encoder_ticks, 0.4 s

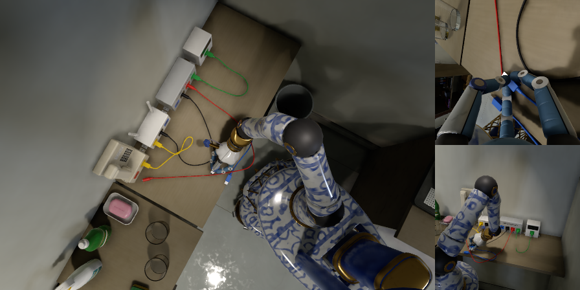R joints 9 36 12 128 -118 -41 -153, 388 180 18, -10 68 -73, 10 -72 -68, 6, tips 0 -3 143, 12 7 147, -15 7 147. Torso joints 529. Base. Camera 332 203 1360, 9 -7 -99, -64 -77 -1
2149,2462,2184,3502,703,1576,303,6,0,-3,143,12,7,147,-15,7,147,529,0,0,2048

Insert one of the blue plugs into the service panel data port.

2154,2458,2185,3503,703,1567,303,0,0,10,134,-3,2,140,1,6,141,529,0,0,2048
